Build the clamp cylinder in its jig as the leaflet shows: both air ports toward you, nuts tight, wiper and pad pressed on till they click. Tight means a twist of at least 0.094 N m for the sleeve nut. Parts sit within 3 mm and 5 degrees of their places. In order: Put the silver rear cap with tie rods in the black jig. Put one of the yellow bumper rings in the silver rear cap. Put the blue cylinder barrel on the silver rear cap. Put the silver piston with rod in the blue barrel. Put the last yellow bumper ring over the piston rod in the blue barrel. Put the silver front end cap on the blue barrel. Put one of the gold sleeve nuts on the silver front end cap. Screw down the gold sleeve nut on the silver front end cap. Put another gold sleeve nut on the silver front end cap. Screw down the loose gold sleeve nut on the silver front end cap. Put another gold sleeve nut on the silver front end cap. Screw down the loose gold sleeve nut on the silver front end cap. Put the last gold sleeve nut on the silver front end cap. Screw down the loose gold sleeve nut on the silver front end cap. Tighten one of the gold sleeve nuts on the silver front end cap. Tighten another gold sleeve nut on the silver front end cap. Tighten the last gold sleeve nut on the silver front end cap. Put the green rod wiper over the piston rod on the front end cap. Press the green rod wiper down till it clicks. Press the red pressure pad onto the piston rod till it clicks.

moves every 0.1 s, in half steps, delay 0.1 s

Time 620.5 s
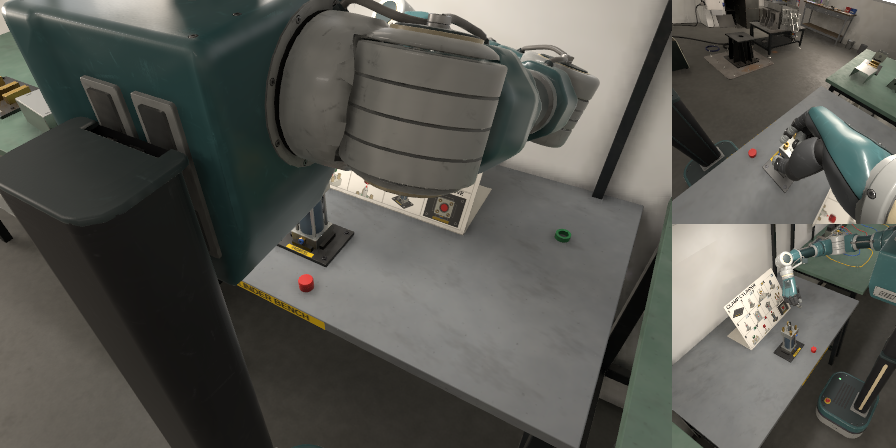C542 R492618437494590458401500514011t514529624i515566625m506544574r490541566l479539560e560576386

hold
hold
hold
hold
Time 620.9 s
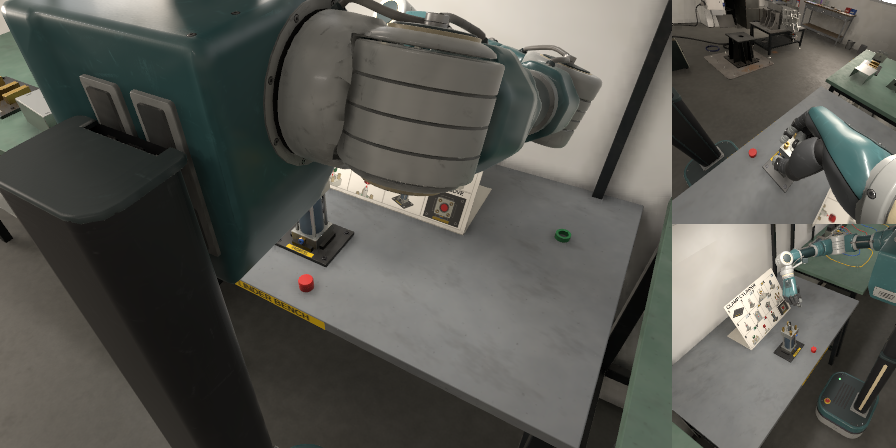C542 R494618436493590458401499514011t514529624i515566625m506544574r490541566l479539560e561576385

hold
R494498500506500498500
R490498500514498498500
R484498500524498496500
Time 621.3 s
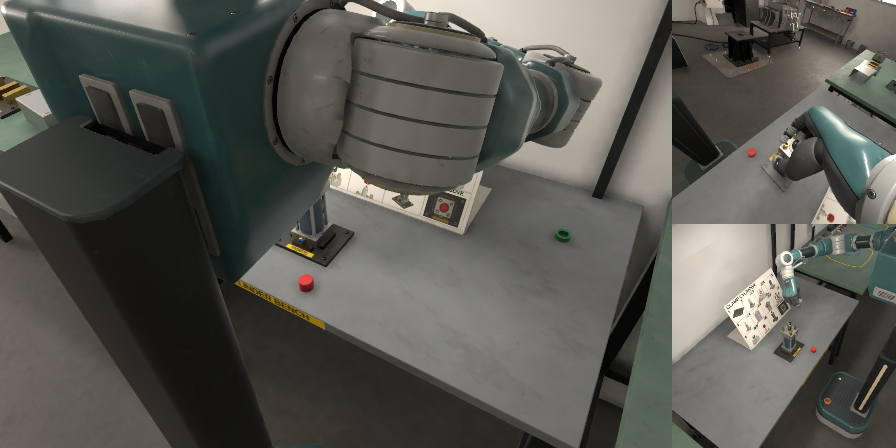C542 R493618436494592460401500514011t514529624i515566625m506544574r490541566l479539560e561576385

R478502500534498495500
R470506500544496493500
R466512501552494493500
R464518501558494493500
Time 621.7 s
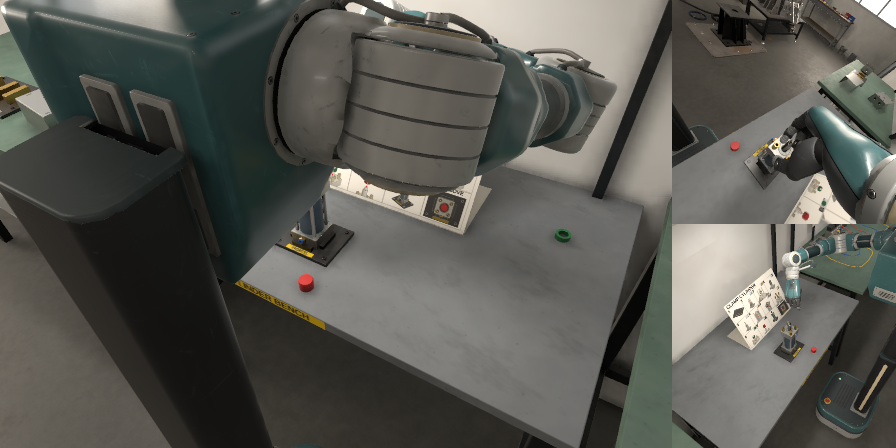C542 R489619438498599484401500512011t515528624i515566625m506544574r490541566l479539560e564577382

R466522501558496495500
R464528501558494495500
R466534503556494495500
R468538501550494495500e504532470
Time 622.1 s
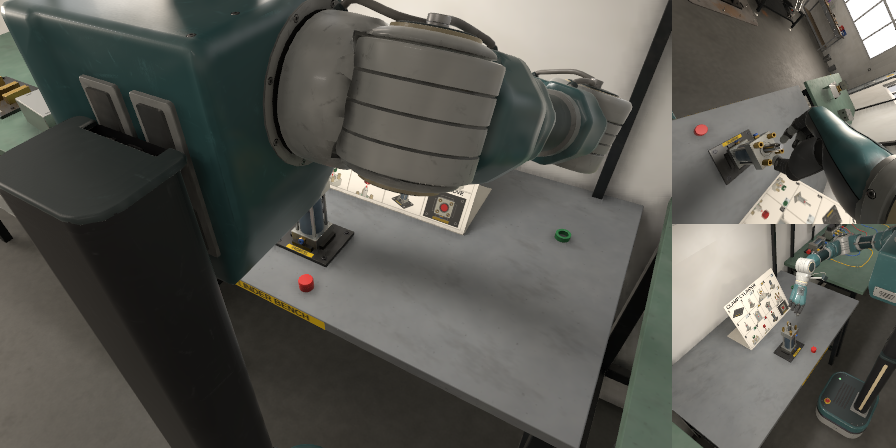C542 R482625440502596529400500508011t515528624i515566625m506544574r490541566l479539560e567582375

R474536502542496497500
R480528502530498498500
R486522500520498500500
hold
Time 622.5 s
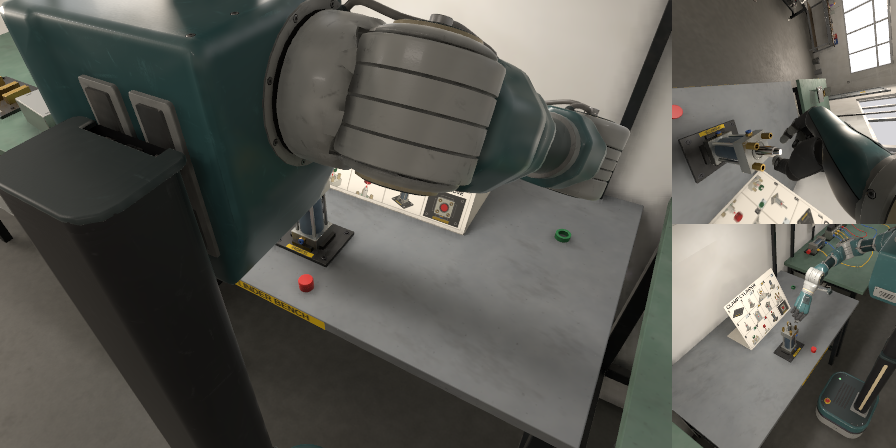C542 R478630441503587549400500506011t515528624i515566625m506544574r490541566l479539560e567587372

hold
hold
R498508498t501502500i500498500
R498514498t501506499i501494499m500500498r500500499l500500498
R496526498t500501500i500499500m499500500r500499500l500501500
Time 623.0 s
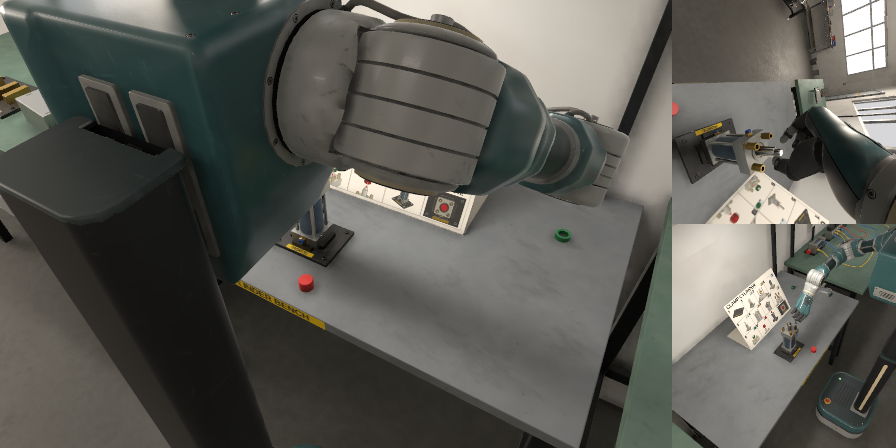C542 R478632441502586551400499506009t515530624i515565625m506544574r490541566l479539560e567589370

R496534498t500498500m500500501l500500501
R496540498t500497501m500500501r500500501l500500501
R498540498
R498536498
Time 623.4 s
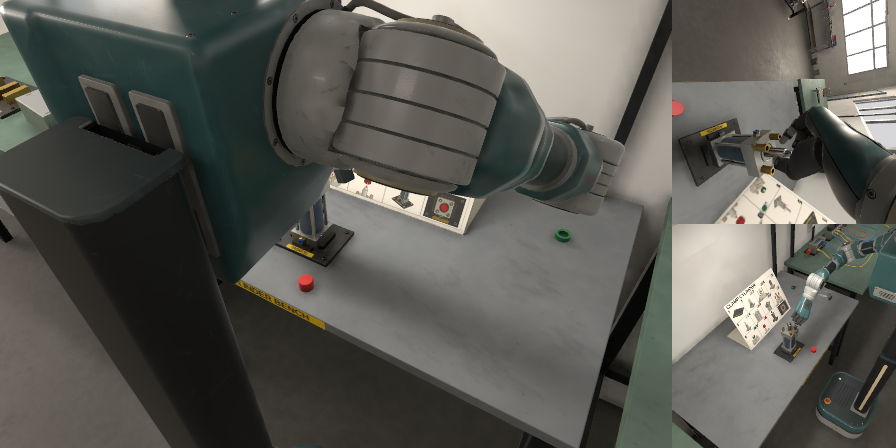C542 R478637441502586551400500506009t515530624i516564625m506544574r490540566l479539560e566592369

R496530498
R496522500
R496514500
hold
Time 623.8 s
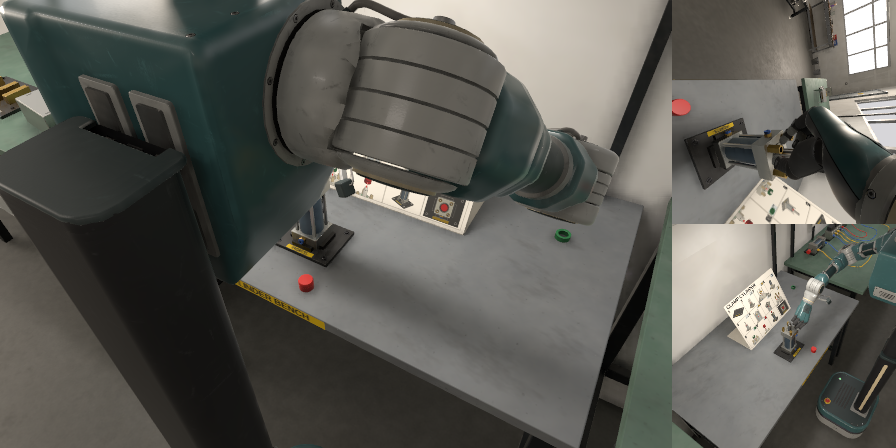C542 R478644441502586551400500506010t515529624i516564625m506544574r490540566l479539560e564594367

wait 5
R498500500
hold
hold
R498498500500486498500t500501500
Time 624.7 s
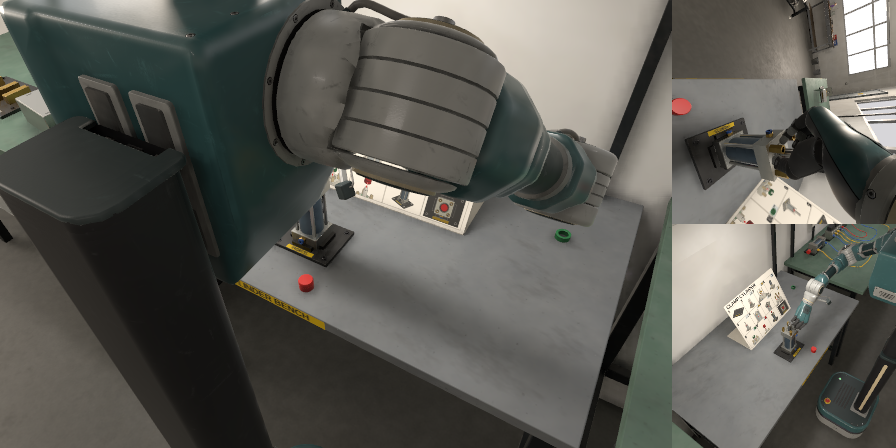C542 R478645441502586551400500506010t515529624i516564625m506544574r490540566l479539560e564594367

R498498498500472498500
R500500500500462500500
R500502500500458500500
R502500500500456500500
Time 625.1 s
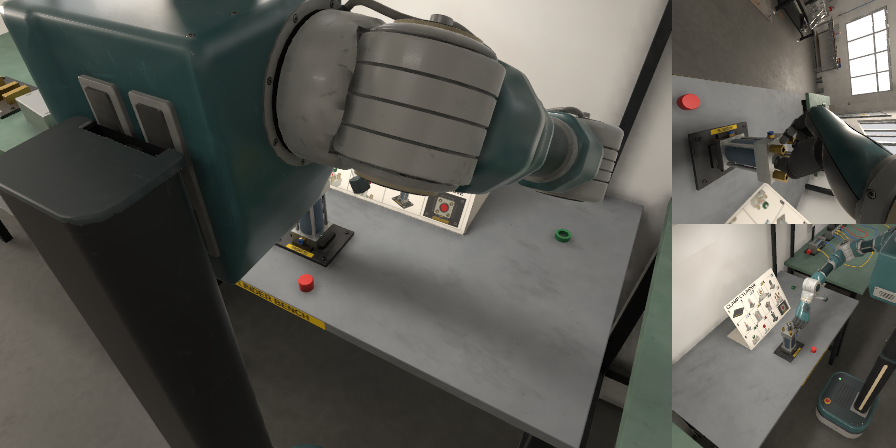C542 R478645441491586551402500483009t515530624i516564625m506544574r490540566l479539560e566587372

R500498498500456500500
R498498498500470502500
hold
hold
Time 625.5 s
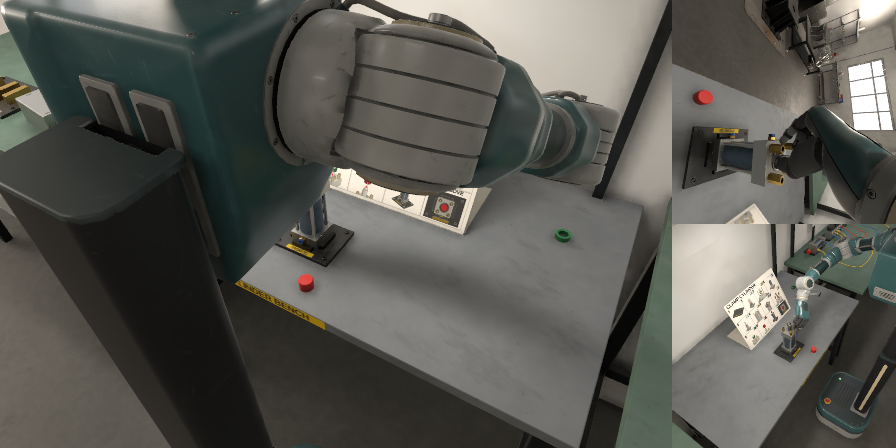C542 R478644441481586548407500463009t515530624i516564625m506544574r490540566l479539560e566585375

hold
hold
R496500500
hold
R496500498
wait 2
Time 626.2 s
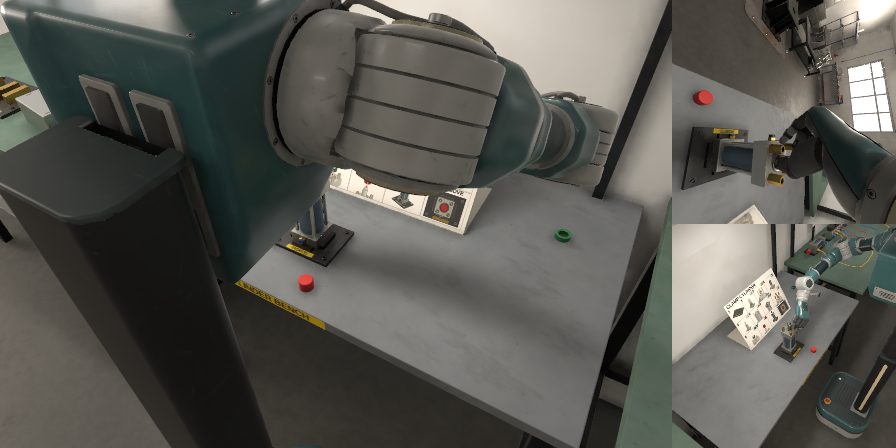C542 R478644441481586548407500462009t515530624i516564625m506544574r490540566l479539560e565585375

hold
Rt500505500i500496500
hold
Rt500505500i500495500
Rt500500499i500495500
Ri501495500
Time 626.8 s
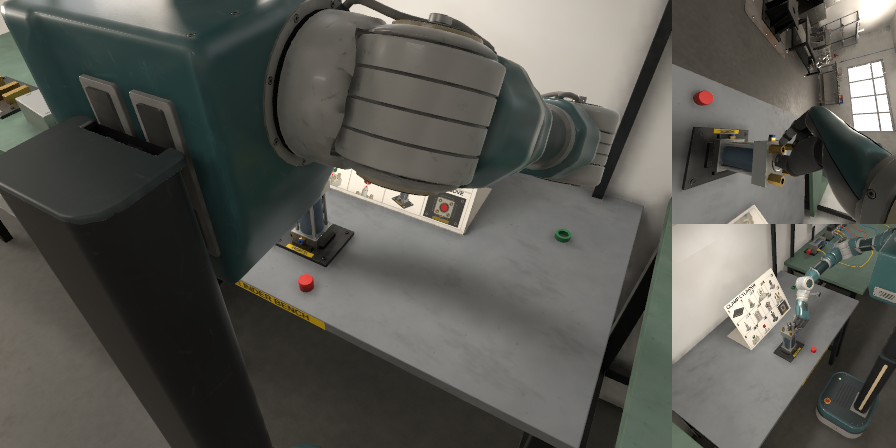C542 R478644441481586548407500463004t515533625i516560625m506543574r490540566l479539560e565585375

Rt500502500i500498500
Rt501516496i502489496m500500499r500500498l500500499
Rt503528489i504477489m500500497r500500497l501500497
Rt504536482i506469482r500500497
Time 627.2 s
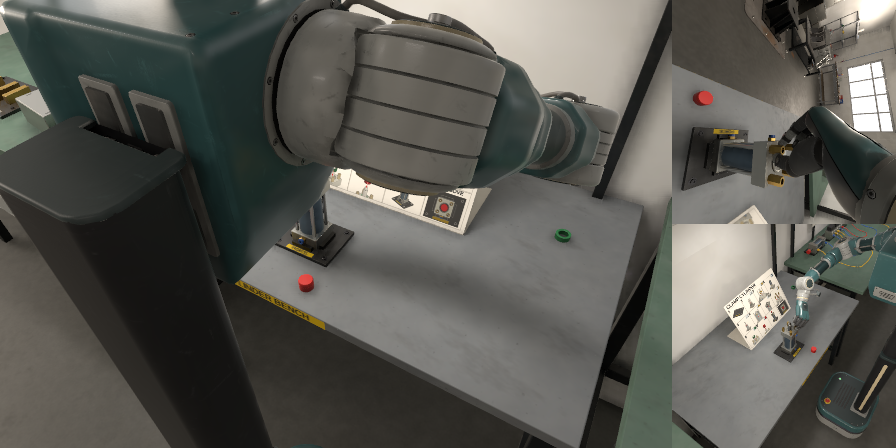C542 R478644441481586548407500463001t515534625i516557625m506544574r490540565l479539559e565585375

Rt504534483m500500497r500500497l501501497
Rt504534483i506468482m500500497r500500497
Rm500500497r500500497l500500498
Rm500500497r500500497l500500498
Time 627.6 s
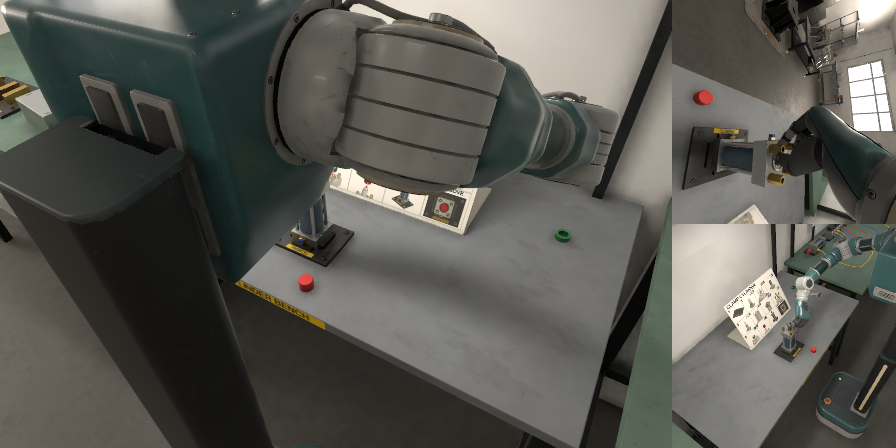C542 R478644441481586548407500463000t516535624i516557625m506544570r490540562l479540556e565585375

hold
Rm500500497r500501497l500501498
hold
R496500498500510498500m500500497l500501498
R494500500500530498500m500500497r499501499
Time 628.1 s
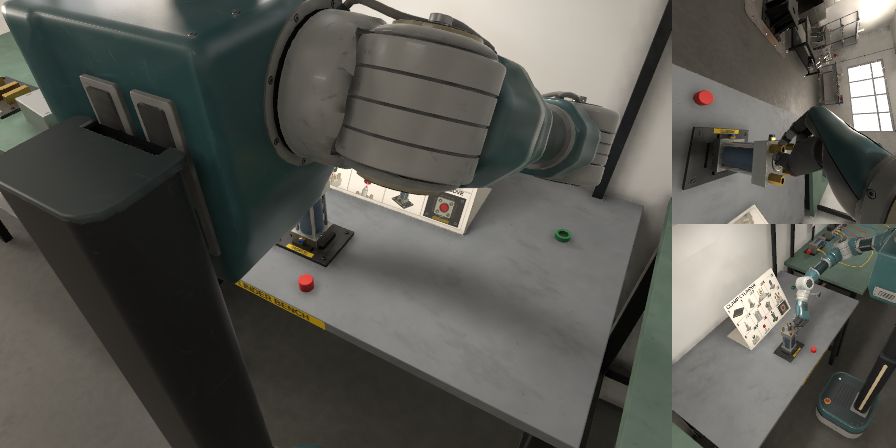C542 R478644441481586548407500463000t515535624i516556625m506544566r491541558l479541553e565585375

R492500500500546498500
R492500500500552500500
R492500500500542500500i506469483m500501499r500501499l500501499
R496498502502524502500
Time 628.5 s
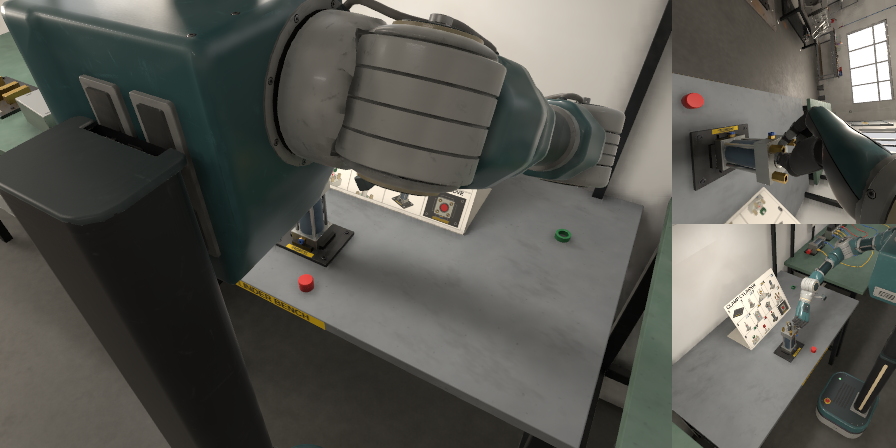C542 R478645441496586550400500492000t512535624i516556625m506544563r490542557l478541552e566588372

R498498502502508500500
Rt509535483i505471484r500501500
hold
hold
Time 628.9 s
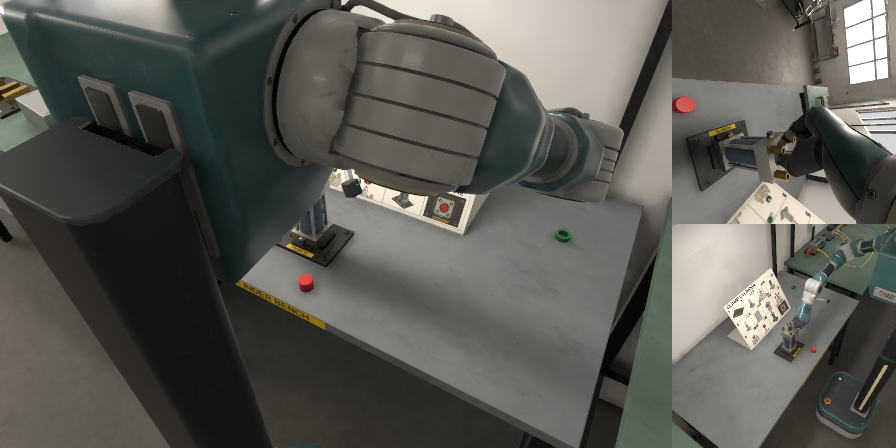C542 R478645441499586551400500498001t513534624i517555625m506545563r490543556l478542551e566589371

hold
Rt510536483
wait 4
R498500500500506500500t510536482
R498498500500510500500
hold
R498500500500504498500
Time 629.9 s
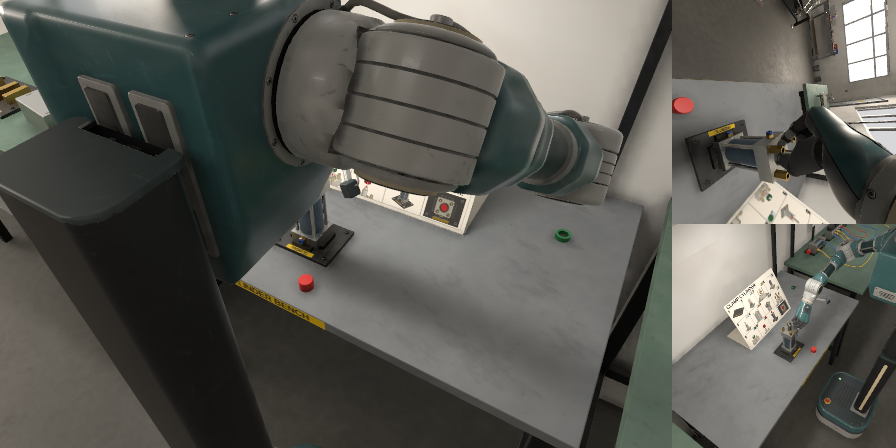C542 R478644441500586551400499501001t513534624i517555625m506545563r490543556l478542551e566590370

Rt511536482
hold
R498498500
hold
Rt512536482i505472485
hold
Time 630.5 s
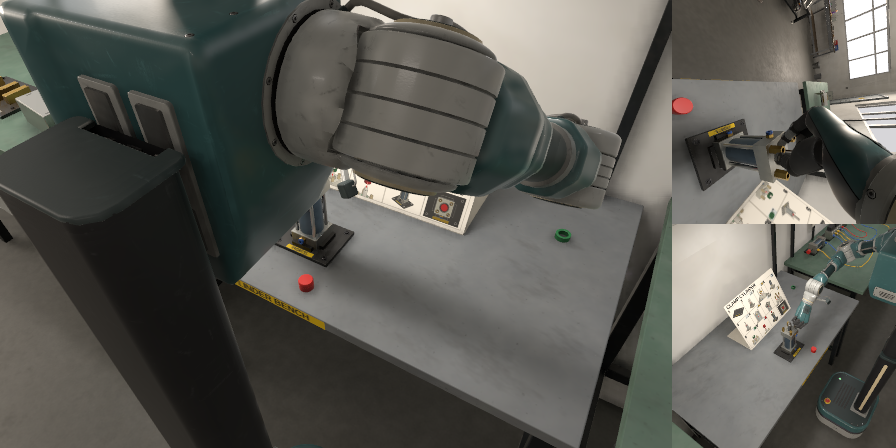C542 R478644441501586551400500502001t513534624i517555625m506545563r490543556l478542551e566590370

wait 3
R498498500500496500500t513536482
R500498500500492500500
R500498498500492498500
R498500498
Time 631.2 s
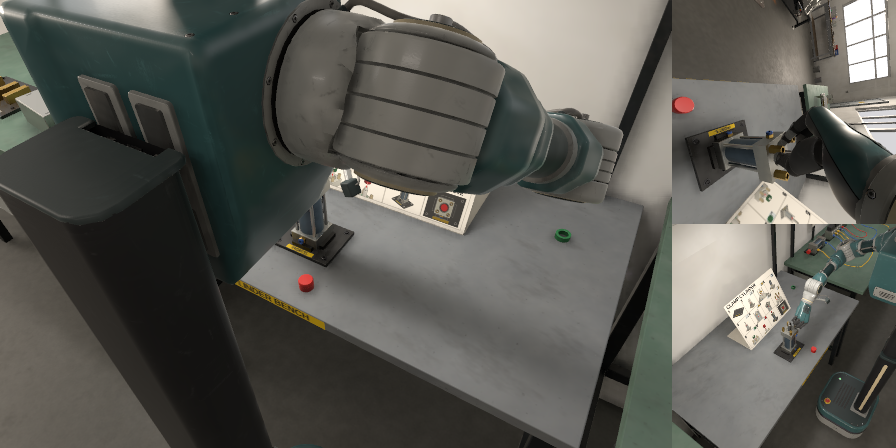C542 R478644441499586551400500498001t514534624i517555625m506545563r490543556l478542551e566589371

Rt513537481
hold
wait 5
R498500498500512500500
R498500498500522500500
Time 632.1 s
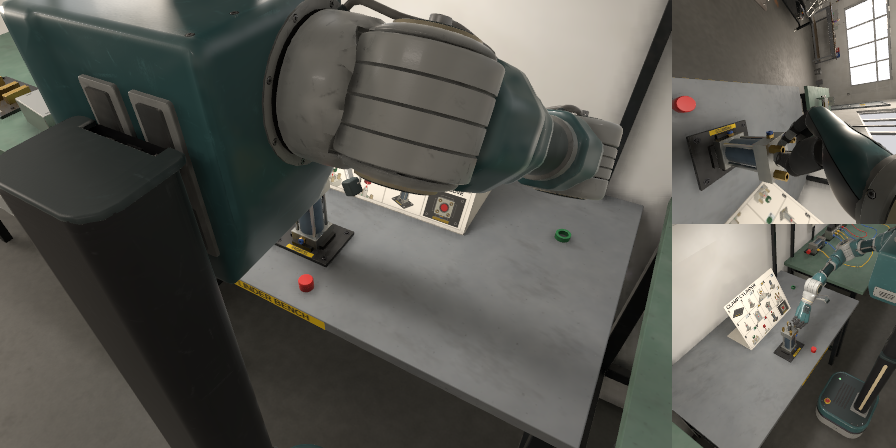C542 R478644441499586551400500497001t514534624i517555625m506545563r490543556l478542551e566588371

R498498498500518500500
hold
hold
R496502494500502500500
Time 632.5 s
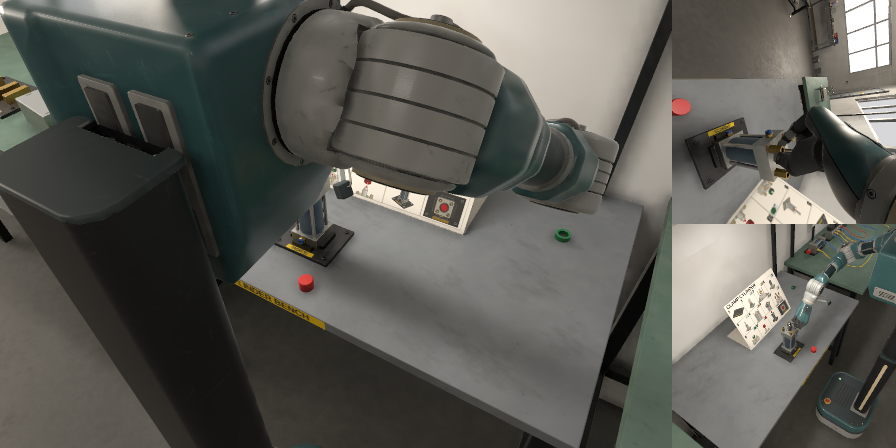C542 R478644442503586551400500507000t523544621i517551623m506545562r490543556l478542551e565592369

Rt496524487i506474484
R494502496
hold
hold
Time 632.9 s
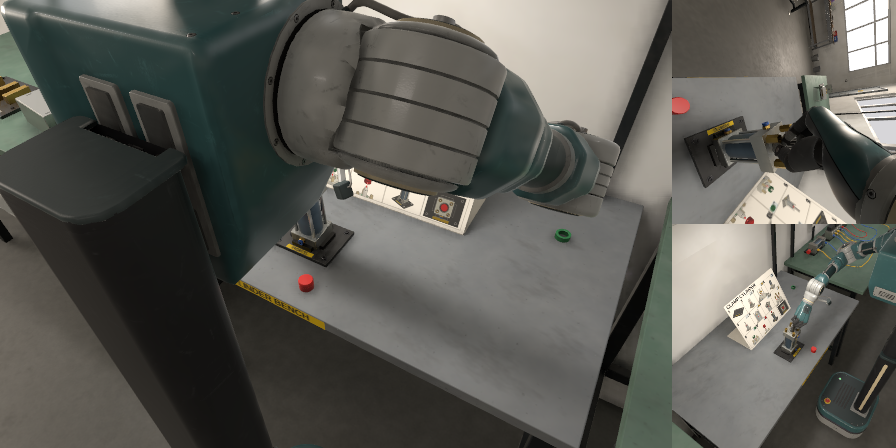C542 R478644442504586551400500508000t523545621i517551623m506545562r490543556l478542551e565592369

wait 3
R496502498
hold
R498502500
R498502502
R500502504
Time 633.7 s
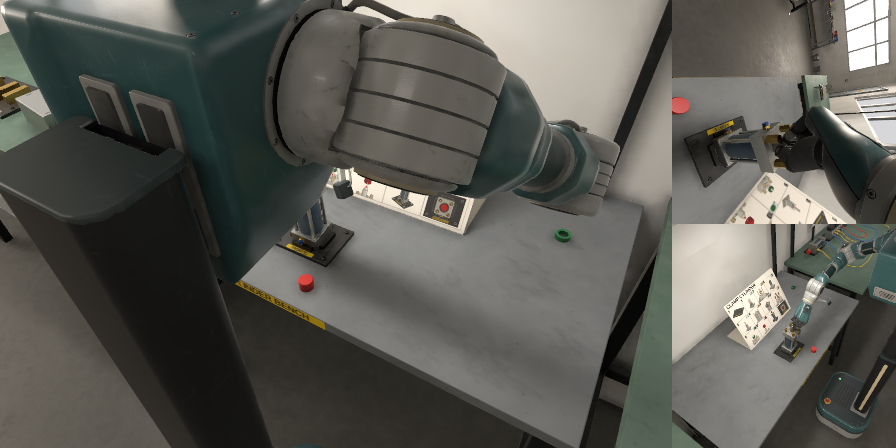C542 R479644442504586551400500508000t523545621i517551623m506545562r490543556l478542551e565592369

R500502502
R498502500
hold
hold
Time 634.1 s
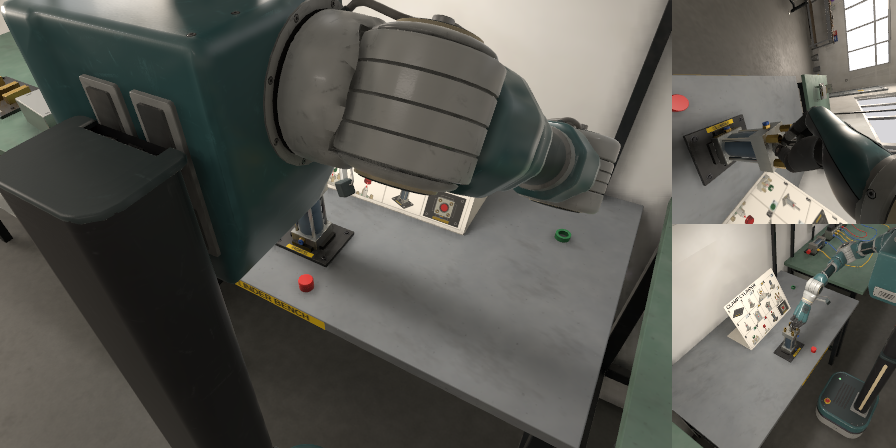C542 R479644443504586551400500508000t523545621i517551623m506545562r490543556l478542551e565591369

R498502500
R500502502
R500502504
R500502502
R500500502
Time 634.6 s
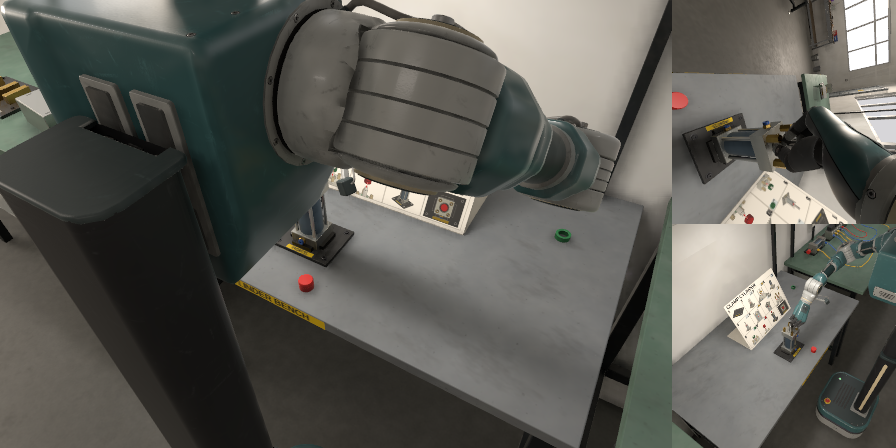C542 R480644444504586551400500508000t523545621i517551623m506545562r490543556l478542551e565591370

R500500502
R500502504
R500502502
R500500502
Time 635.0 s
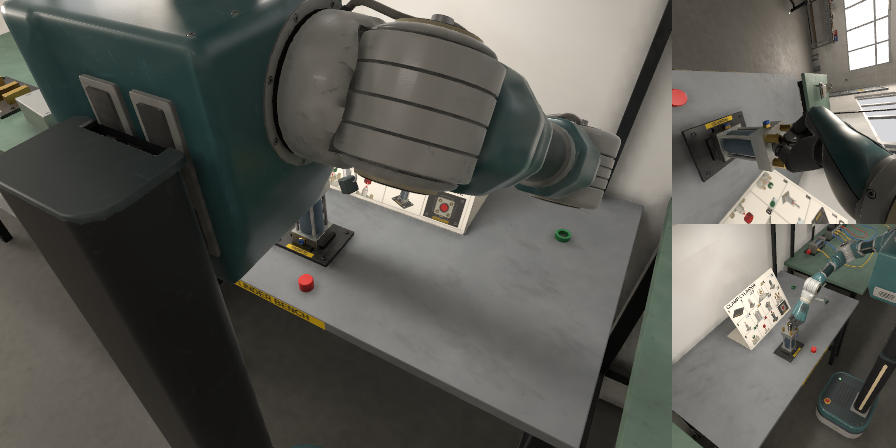C542 R481644445504586551400500508000t523545621i517551623m506545562r490543556l478542551e565590370

hold
R498500502
R500500502t496517492i504479490r500501499
Rt494510496i502487494m500500499
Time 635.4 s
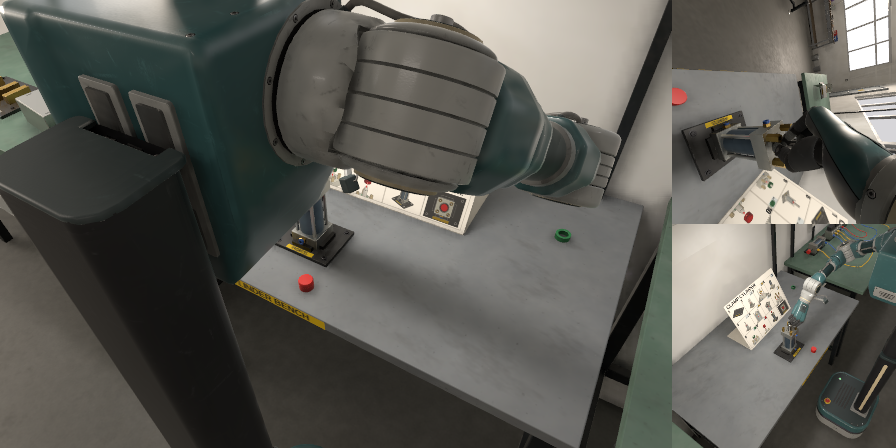C542 R481644445504586551400500508000t523546621i517551623m506545562r490543556l478542551e565590370

Rt494509497i502488495
Rt496513494i503483492
R496500500t497518492i504480490m500500501
Rt498521490i505477488
Rt498524488i504474486
Rt498526486i506472484
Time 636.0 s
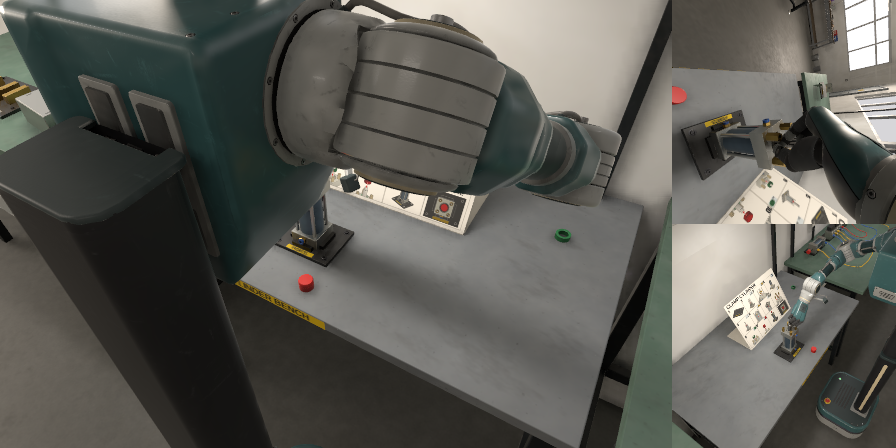C542 R481644446504586551400500508000t522545622i517552624m507545563r490544556l478542551e565590370

R496494498i506471483
R496488498
R498478500t497525486
R498472500
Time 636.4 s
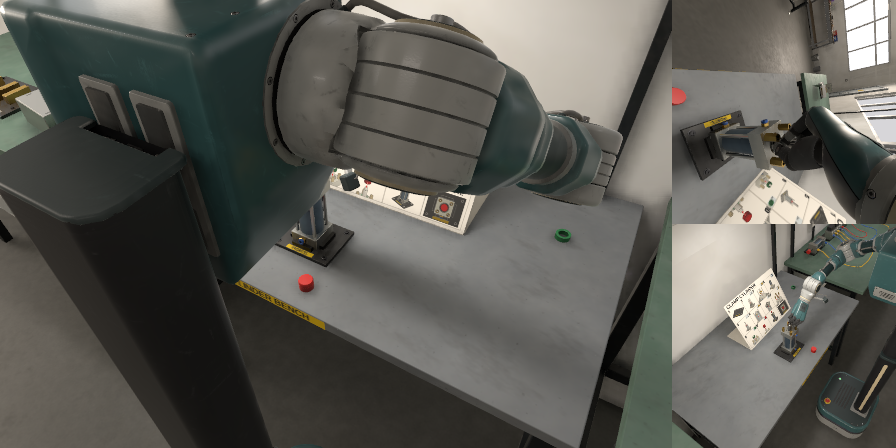C542 R481642445504586551400500508000t523547622i517552624m507545563r490544556l478542551e566589371

R498462500t492494503i499502502m500499512r500496511l501497509
R498456500t492497503i500499501
R498452502t494500500i501496498m500499508r500498508
R496458500t499518493i504480492m500500499r500501500l500501500
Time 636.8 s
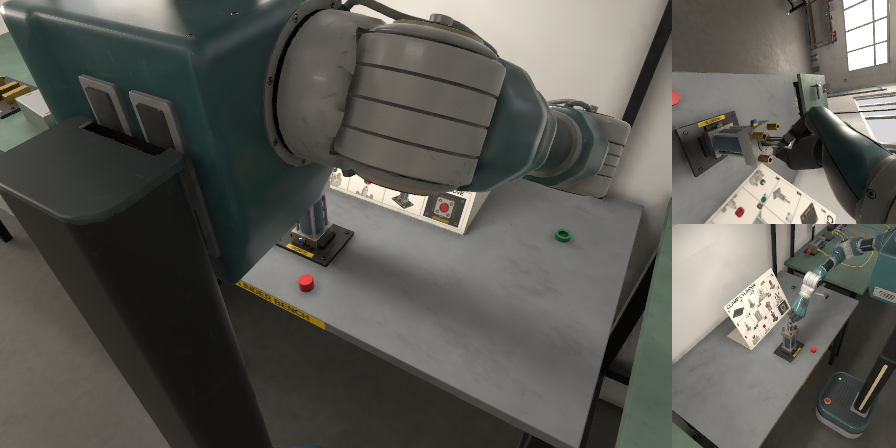C542 R481635446504586551400500508000t518542625i516554626m507544573r490540565l479539559e567587372

R496472500t501530485i506469484m500500497r500500497l500500497
Rt502533482i507466480m500500497r500500497l501500497
Rm500500497r500500497l501500498
Rm500500497r500500497l501501498
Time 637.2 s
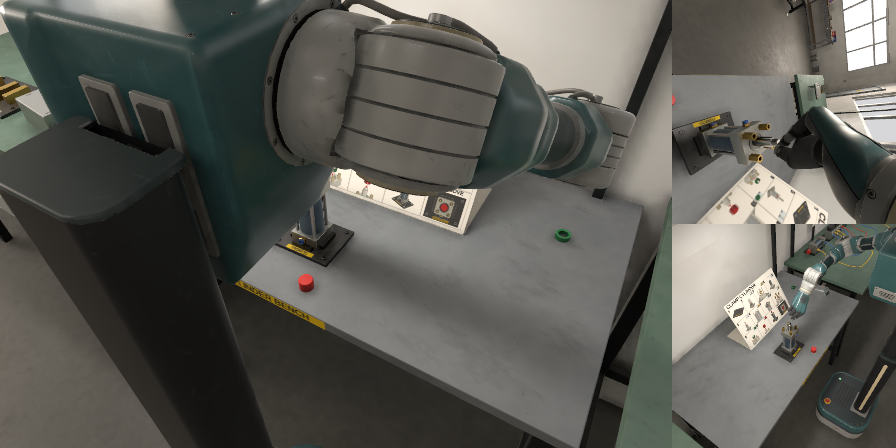C542 R481630446504586551400500508000t518545624i516552626m507544571r490540563l479539556e568584373

Rm500500497r500500497l500500498
R502500498500504500500t500527486i506471484m500500499r500500499
R512498498498510500500t498506496i502492496m500500502r500500502l500500502
R528498498494520500500t496481501i499516500m500500506r500500504l500500503
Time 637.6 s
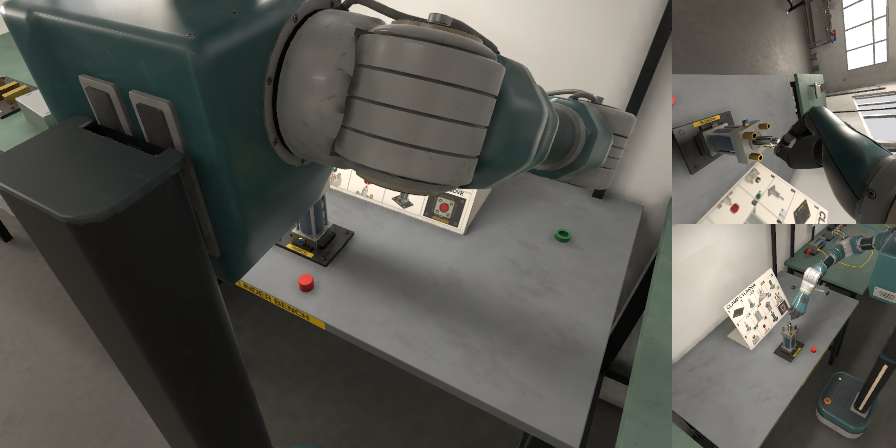C542 R482630446505586551400500509000t519544624i516552626m507544568r491540560l479540554e568584372

R548500497490530502500t498478501i499522500m500500506l500500503
R566506497486542504500t497475501i498523500e523504466
R582508497484552506500r500500502l500500502
R590512497482560508500t499493500
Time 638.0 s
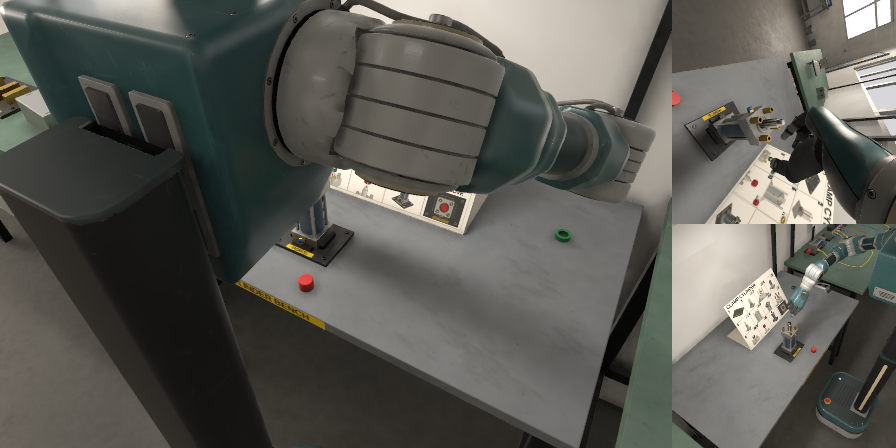C542 R493631445514590542405500532023t515521624i515575625m507543574r490540564l479540558e571585367

R592516496482562510500i500501500
R594518498484560510500l500499501
R594518498486560512500
R596520498488560514500
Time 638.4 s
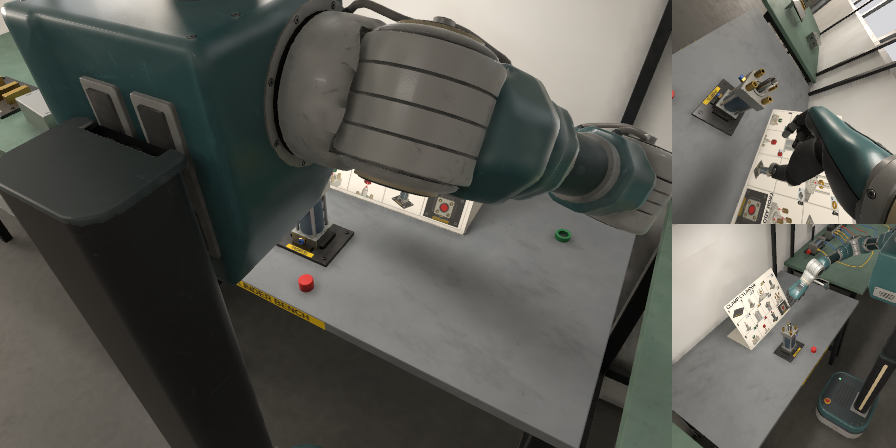C542 R516635444520596520431499572029t515516625i515577625m507544574r491540566l479539560e576588355

R596522496488560514500
R598524496490560516500
R598524496492560516500
R598526496494560518500
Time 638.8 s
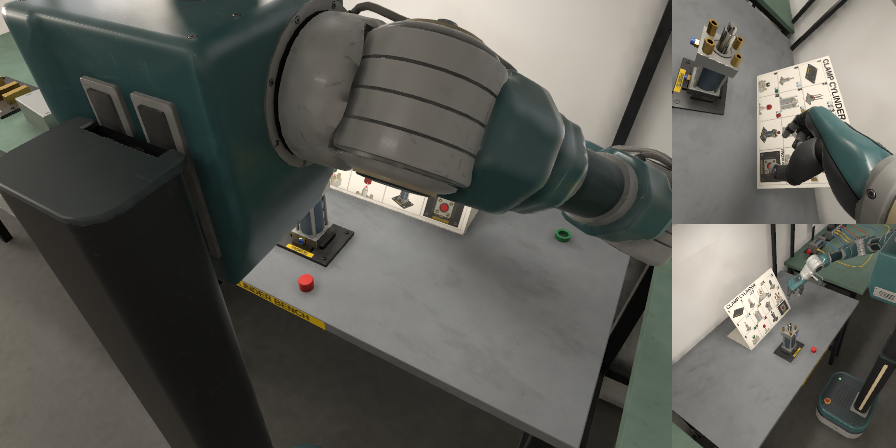C542 R536640443514599505466500594029t515516625i515577625m507544574r491540566l479539560e578591346

R598526496496560518500
R598528494500560518500e505504462
R598528494502560518500
R600528492502560518500
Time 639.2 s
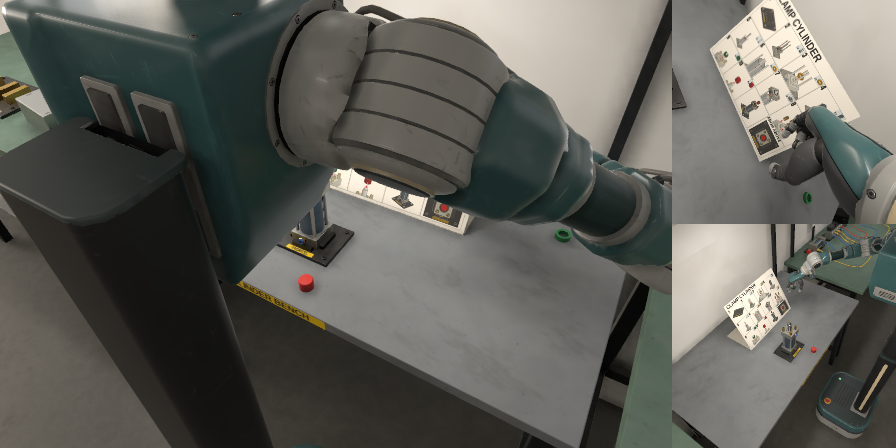C542 R553645442503600500502500600029t515516625i515577625m507544574r491540566l479539560e579592340

R598532492504560518500
R598532492506560516500
R598534492510560516500
R598536490512560516500
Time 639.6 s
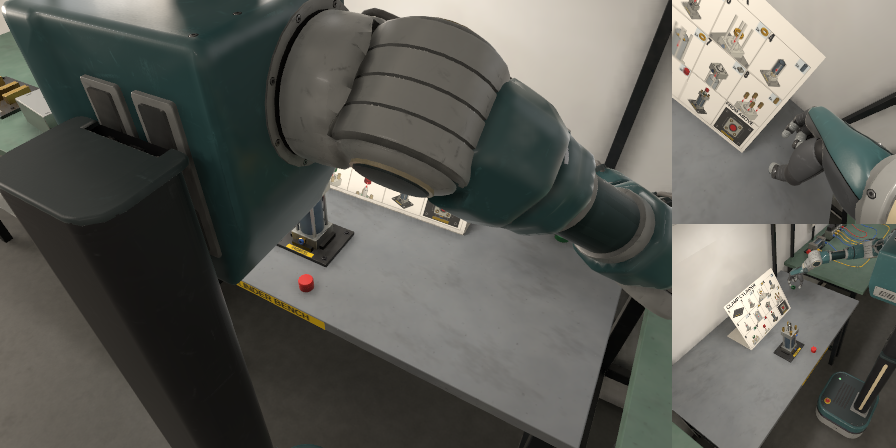C542 R573651440490599505543500590029t515516625i515577625m507544574r491540566l479539560e578594334

R596540490512560514500
R596542490514560512500
R594544490516560510500e480524504
R592550490516560510500e476526514
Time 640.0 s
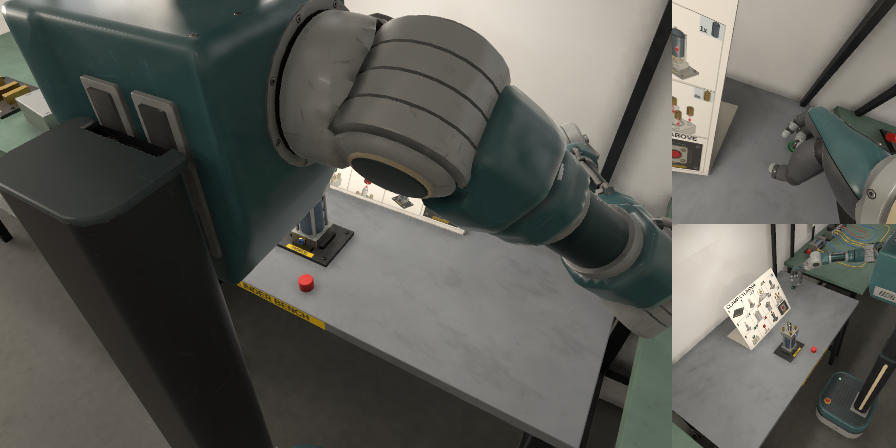C542 R594659439484597519576500565029t515517625i515577625m507544574r491540566l479539560e575599332

R590558491516558508500e470528526
R580564493516552504500e465530535
R566564493514544502500
R544554495510532500500
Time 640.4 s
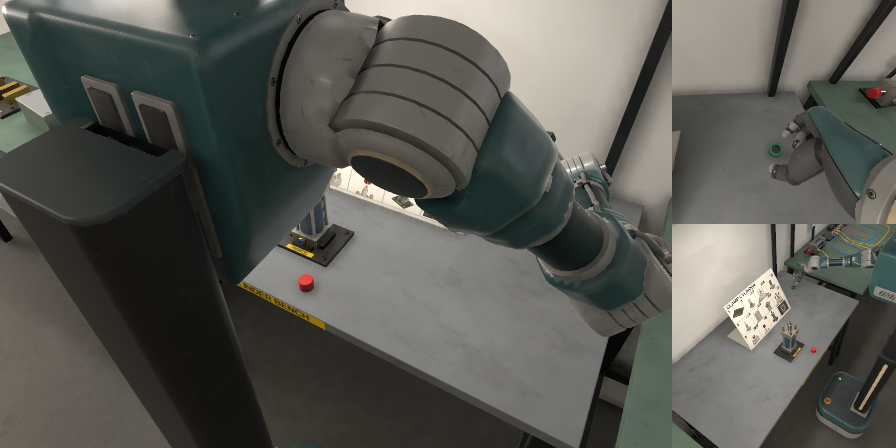C542 R612671438488593535595500532029t515517625i515577625m507544574r491540566l479539560e570604335

R524540496506520500500
R510524500504510498500
hold
hold
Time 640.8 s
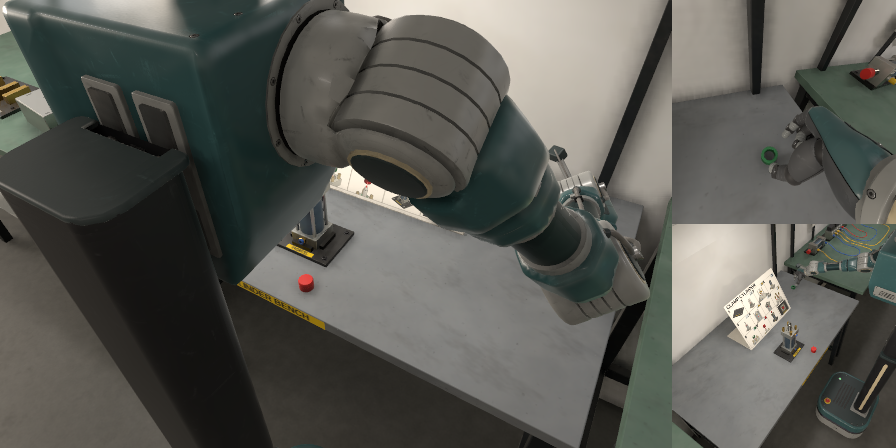C542 R618679437492591540598500519029t515517625i515577625m507544574r491540566l479539560e565607341

hold
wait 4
R498496500
hold
hold
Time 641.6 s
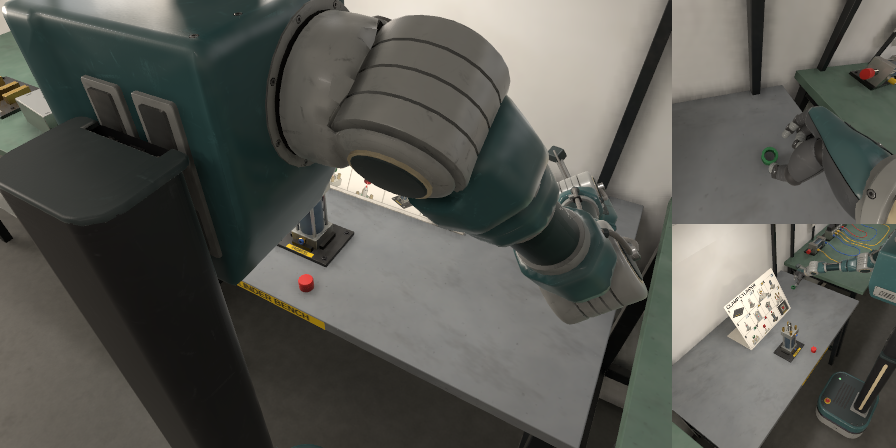C542 R618679438493591540598500519029t515517625i515577625m507544574r491540566l479539560e565607341

hold
R496504502
R494512504
R492524508
R492532510
